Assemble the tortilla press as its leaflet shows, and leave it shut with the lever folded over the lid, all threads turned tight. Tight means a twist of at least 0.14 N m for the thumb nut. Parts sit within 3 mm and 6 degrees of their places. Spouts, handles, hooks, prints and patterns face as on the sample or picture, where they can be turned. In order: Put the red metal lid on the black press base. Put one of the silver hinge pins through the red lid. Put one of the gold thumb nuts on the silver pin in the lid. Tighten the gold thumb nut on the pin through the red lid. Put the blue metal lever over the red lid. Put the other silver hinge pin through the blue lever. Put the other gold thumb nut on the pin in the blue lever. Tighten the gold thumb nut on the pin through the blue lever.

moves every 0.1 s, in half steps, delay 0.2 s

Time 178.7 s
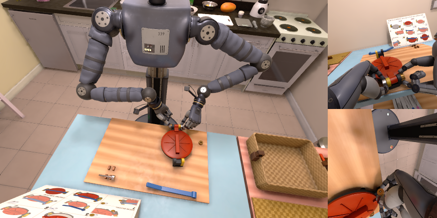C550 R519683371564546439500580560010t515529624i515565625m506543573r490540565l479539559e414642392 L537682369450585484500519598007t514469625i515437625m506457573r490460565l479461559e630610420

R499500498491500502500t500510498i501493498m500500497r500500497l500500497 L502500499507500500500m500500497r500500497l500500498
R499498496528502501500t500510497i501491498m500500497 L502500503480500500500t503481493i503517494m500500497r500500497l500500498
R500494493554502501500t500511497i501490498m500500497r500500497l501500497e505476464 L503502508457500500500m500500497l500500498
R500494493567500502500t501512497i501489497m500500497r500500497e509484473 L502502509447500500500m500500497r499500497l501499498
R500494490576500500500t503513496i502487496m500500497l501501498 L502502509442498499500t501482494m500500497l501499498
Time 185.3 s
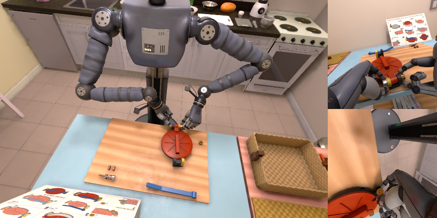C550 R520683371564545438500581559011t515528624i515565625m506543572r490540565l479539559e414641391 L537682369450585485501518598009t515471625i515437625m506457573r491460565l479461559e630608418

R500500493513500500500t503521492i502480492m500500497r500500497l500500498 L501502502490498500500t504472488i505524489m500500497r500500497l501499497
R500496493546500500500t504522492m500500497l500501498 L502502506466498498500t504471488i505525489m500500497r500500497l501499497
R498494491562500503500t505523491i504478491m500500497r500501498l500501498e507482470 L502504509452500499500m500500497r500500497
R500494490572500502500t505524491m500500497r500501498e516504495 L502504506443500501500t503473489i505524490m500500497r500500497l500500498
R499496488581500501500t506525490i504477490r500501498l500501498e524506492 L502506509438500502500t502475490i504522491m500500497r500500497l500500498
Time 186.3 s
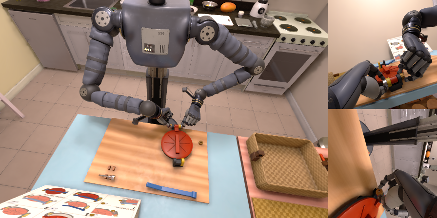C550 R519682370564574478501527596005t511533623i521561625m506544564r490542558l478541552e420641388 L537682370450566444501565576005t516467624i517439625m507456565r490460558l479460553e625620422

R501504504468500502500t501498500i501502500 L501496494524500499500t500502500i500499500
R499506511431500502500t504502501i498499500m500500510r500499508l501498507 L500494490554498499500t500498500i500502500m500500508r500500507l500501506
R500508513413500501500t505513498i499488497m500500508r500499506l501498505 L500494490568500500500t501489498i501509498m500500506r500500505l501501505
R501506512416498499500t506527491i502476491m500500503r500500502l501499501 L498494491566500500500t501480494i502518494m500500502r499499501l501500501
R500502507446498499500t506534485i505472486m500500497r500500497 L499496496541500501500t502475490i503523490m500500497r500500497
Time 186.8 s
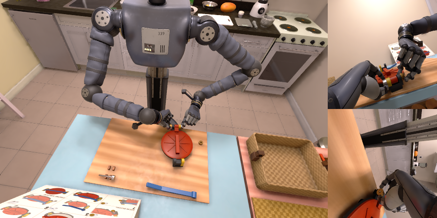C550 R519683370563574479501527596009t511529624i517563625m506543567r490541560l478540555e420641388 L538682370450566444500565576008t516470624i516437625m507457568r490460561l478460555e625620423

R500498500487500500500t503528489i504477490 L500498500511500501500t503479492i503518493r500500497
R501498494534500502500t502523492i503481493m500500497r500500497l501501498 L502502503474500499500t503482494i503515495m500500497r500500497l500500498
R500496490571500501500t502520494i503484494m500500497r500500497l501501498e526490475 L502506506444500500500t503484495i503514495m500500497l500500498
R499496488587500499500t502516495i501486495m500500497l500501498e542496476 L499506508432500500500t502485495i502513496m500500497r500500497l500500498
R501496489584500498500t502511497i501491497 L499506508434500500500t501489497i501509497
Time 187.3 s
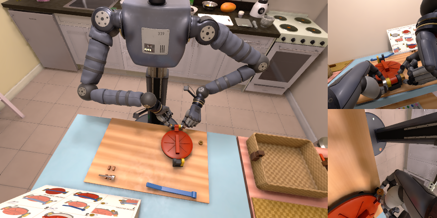C550 R519683370564565458500554584006t513531624i516561625m507543569r490541561l479540555e416641389 L537682369450577461501545589005t515468624i516439625m507457569r490459561l479460556e628614422

R502496493554500499500t501504499i500497499m500500501r500500501l500500501 L498504507458500502500t500496499i500503499m500500501r500500501l500500501
R502498499516500498500t500499500i500501500m500500502 Lt500501500i500499500m500500502
R500500507474500499500t500498500i500502500 L498498501503500500500t500502500i500499500
R500502510446500501500t500497500i500502500 L497498500513500500500t500504500i500498500
R500502510433500501500t500497500i500503500 L499498498517500499500
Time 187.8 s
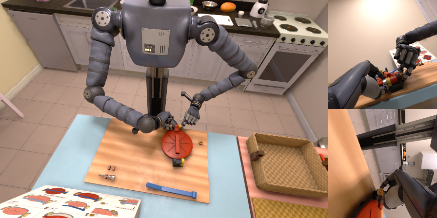C550 R519682369564576499501501600008t512530624i516563625m507543567r490541560l479540554e425641385 L538682370450553432500579562007t515468624i516437625m507457567r490460560l478460555e622626425

R500502510434500500500i500502500 L499498498517500499500
R500500507459500499500t501498500m500500502r500500502l500499501 L499498498513500500500
Rt502499500i500501500l500499502 Lm500500502r500500502l500500501
Rm500500502r500500502l500499504
Rt502501500m499500505r500500504l500500504 Lt500499500i499500500m499500506r500500505l501501504
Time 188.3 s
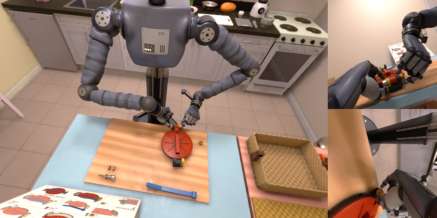C550 R520682370564567462501549587014t512526624i516566625m507543568r490541561l479540555e417641389 L537682370450561439500570571011t515472624i516435626m507457568r490459560l478460555e624622425

Rt501507499i500494499m500500504l500500502 Lt501493499i500506499m499500504
Rt501503500i500498500l500500501 Lt501485496i501514496m500499500r499500500l501500500
Rt501508498i501493498l501500500 Lt502477493i503522492m500500497r500500497l500500497
Rt502519494i502483494m500500498r500500497l501500498 Lt501484495i502514495m500500497l501500497
Rt504533486i505470486m500500497 Lt502481493i503517493m500500497r500500497l501500498
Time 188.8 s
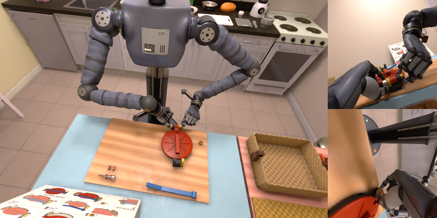C550 R520682370564566461501550587010t515529624i516564625m507543573r490541565l478539559e417641389 L537682370450562440500570571007t515470624i516438625m506457573r490460565l479461559e624622425

Rt505538481i506465481m500500497l500500497 Lt502480493i503518493m500500497r500500497l501499498
Rt505538481i507465481m500500497r500500497 Lt503478492i504520492m500500497l500500498
Rm500500497l501500498 Lt503477491i504521491m500500497r500499497l500500498
Rt506538481m500500497r499500497l501501498 Lt503474490i504523490m500500497l500500498
Rm500500497r499500497l501501498 Lt502476491i502522491m500500497r500499498
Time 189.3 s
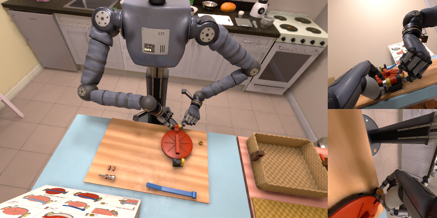C550 R520682370564566462501550587005t515532623i516561624m507543570r491540562l479539556e417641389 L537682370450562440500570572006t515468624i516439625m506456568r490460560l479460554e624622425

Lr499499498l500499499
R499502498506500501500m500500497r500501497l500500498 Lt503478492i504520492m500499498l500499499
R500502497513500500500 Lt503479493i504519493r499499499
R499500496518500501500 Lt502480493i503518493r500499499l500499499
R499500496520500500500m500501498r500501499l500501499 Lt502481494i502517494
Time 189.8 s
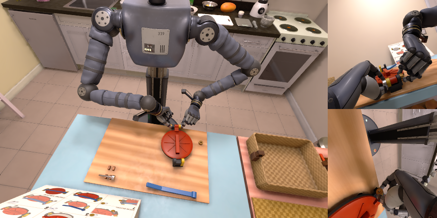C550 R520682370564567462501548588005t514532623i516561624m507543566r490541558l479540553e417641389 L537682370450562440500570572005t515468624i516439625m506456564r490458557l479459552e624622425

R500502497520500500500 Lt501482494r500499499
R500502497520500500500 Lt502483494i502516494
R500500497523498500500m500501500r500501499l500501499 Lt502484495i502515495
R500500497523498500500 Lt502485495i502514495
R500502497523500500500
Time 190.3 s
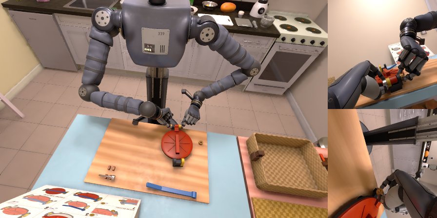C550 R520682370564572474502532595005t513533623i516561624m507544563r490542556l478541552e419640387 L537682370450562440500570572006t515468624i516439625m506455563r490457556l478458551e624622425

R500502497520500500500
R500502497518500501500
R499502498517498499500 Li502515495
R500502500512498499500
hold
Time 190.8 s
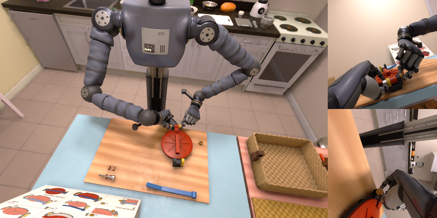C550 R520682369564576489501514599006t513533623i516561624m507545563r490543556l478542551e422640386 L537682370450562440500570572006t515468624i516439625m506455563r490457556l478458551e624622425

hold
Rt506529488i505472487
R498502501t502510497i501490497
Rt500499500i500501500
R498502501498500501500t500498500i500502500
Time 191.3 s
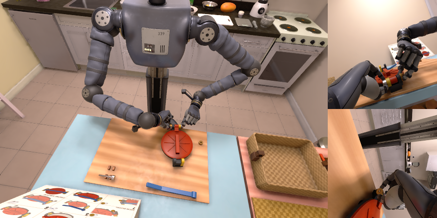C550 R520682369565576493501509600006t513533623i516561624m507545563r490543556l478542551e423640385 L537682370450562440500570572006t515468624i516439625m506455563r490457556l478458551e624622425

R500502503488500501500t500498500i500503500
R501502504473500501500t501499500
R502502506460500500500t501499500
R502502506453500501500i501498500
R502502506457500500500
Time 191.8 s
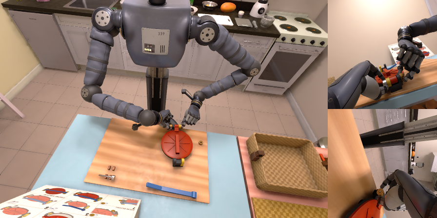C550 R519682370564575485501519598011t513529623i515565625m507545563r490543556l478542551e421640386 L537682370450562440500570572006t515468624i516439625m506455563r490457556l478458551e624622425

R501500504467500500500t500500499
R500500503482500499500
Rt501498501i499503501m499498511r500498510l501497509
Rt502506500i500494499m499498510r500498509l501497508
Rt503517496i502484495m500499505r500499505l501499504
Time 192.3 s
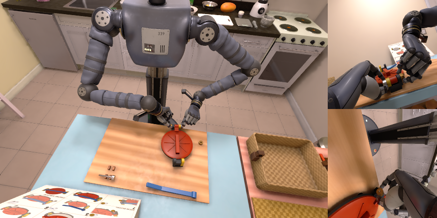C550 R520682370564566461501550587011t514528623i516564625m507545563r490543556l478542551e417641388 L537682370450562440500570571006t515468624i516439625m506455563r490457556l478458551e624622425

Rt503525492i504476491m500500497r500500497l500501498
Rt503525491i504476490m500500497r500500497l501500497
Rt505535483i505466482m500500497r500500497l500500498
Rt505536482i502465480m500500497r500500497l500501498
Rt505537482i501464479m500500497l500501498
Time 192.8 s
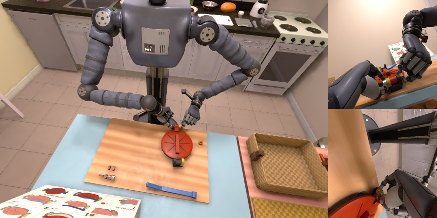C550 R520682370564566461501550587006t515531623i521561625m506543569r490541561l479540556e417641388 L537682370450562440500570571006t515468624i516439625m506455563r490457556l478458551e624622425

Rm500500497r500501497l500501498
Rt508537481l500501498
hold
R499502498501500502500m500501498r499501499l500501498
R500502497508500501500
R500502497516500501500
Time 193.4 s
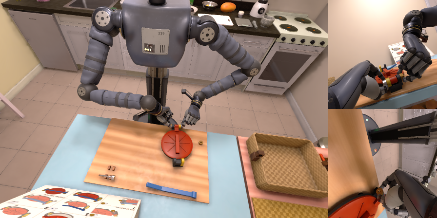C550 R520682370564566461501550586005t513533623i516561624m506543565r491541557l478541552e416641389 L537682370450562440500570571006t515468624i516439625m506455563r490457556l478458551e624622425

R500500497517500499500
R500500497520500500500
R500500497521500501500
R499500496523500500500
R499500496523500500500
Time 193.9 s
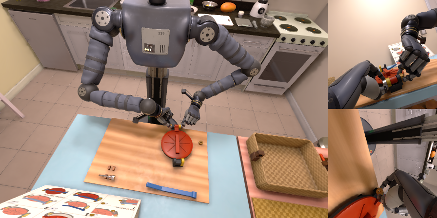C550 R520682370564570469502539592005t513533623i516561624m506544563r490542556l478542551e418640387 L537682370450562440500570571006t515468624i516439625m506455563r490457556l478458551e624622425

R500500497522500499500
R500502497520500500500
R500502497520498500500
R500502497520498500500t510537481m500501500r500501499
R500502497518500501500
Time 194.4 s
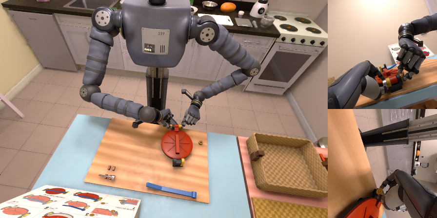C550 R520682370564575483502521598005t513533623i516561625m506544563r490542556l478542551e421640386 L537682370450562440500570571006t515468624i516439625m506455563r490457556l478458551e624622425

R500502500511500501500
R500502500
hold
hold
Rt505520493i503480492 L502500499t501493498i501507498
